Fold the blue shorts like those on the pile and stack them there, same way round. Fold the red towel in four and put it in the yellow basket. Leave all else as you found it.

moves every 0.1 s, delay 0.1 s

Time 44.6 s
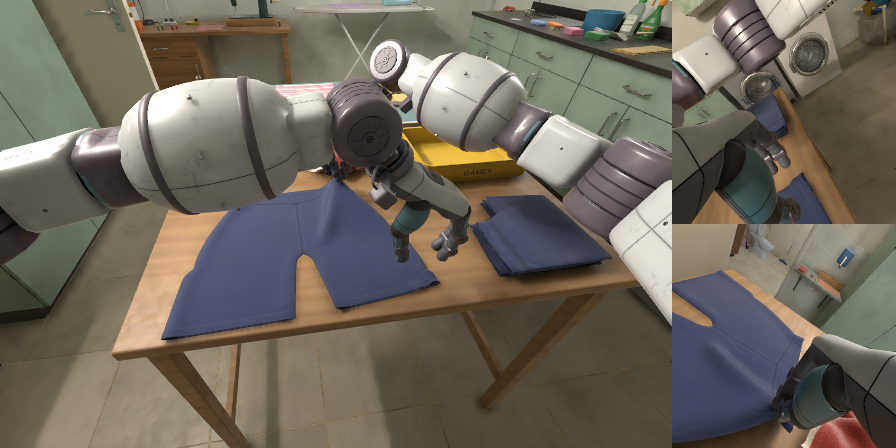C542 R501602406500600500402500483000t520551654i530561654m507565655e596561330 L536597338499600499402499480050t521478654i530408655m506407655e401553308 E490542

L504509505500498501500
L504509504501498500500
L504509503501498500500
L502510502500498500500e503501501
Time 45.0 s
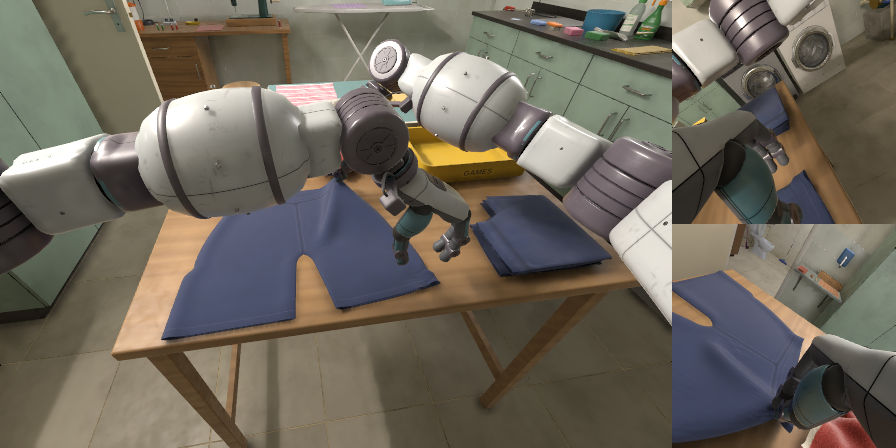C542 R501602406500600500402500483000t520551654i530561654m507565655e596561330 L538601340498600500403498477055t522480653i530404655m506405654e403554309 E490542

L502510503
L501510503
L501510502
L501511501500499500500
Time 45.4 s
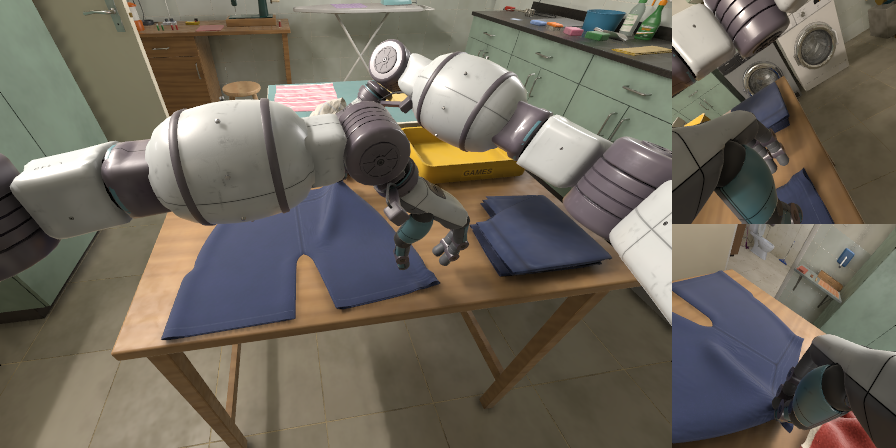C542 R501602406500600500402500483000t520551654i530561654m507565655e596561330 L539606341498600499403498475055t522480653i530404655m506405654e404556309 E490542

L501511501
L501511501
L501509500
L500507500
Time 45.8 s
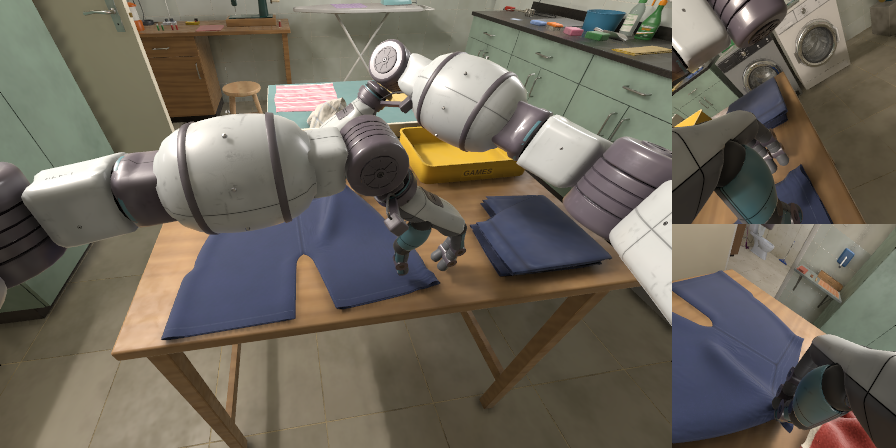C542 R501602406500600500402500483000t520551654i530561654m507565655e596561330 L539610341498600499403498475055t522480653i530404655m506405654e405558309 E490542

L500504500
L500502500
hold
hold
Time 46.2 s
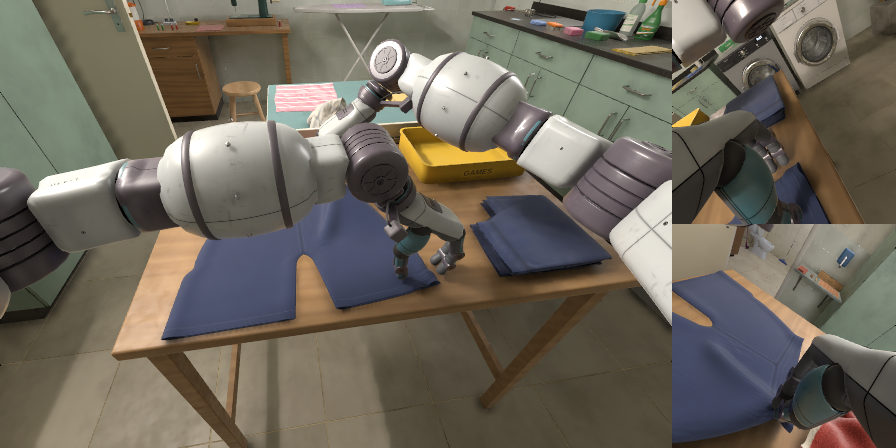C542 R501602406500600500402500483000t520551654i530561654m507565655e596561330 L539613341498600499403498475055t522480653i530404655m506405654e405560309 E490542

L500501500
L500502500
L500503500500499500500
L500504500
L499504500
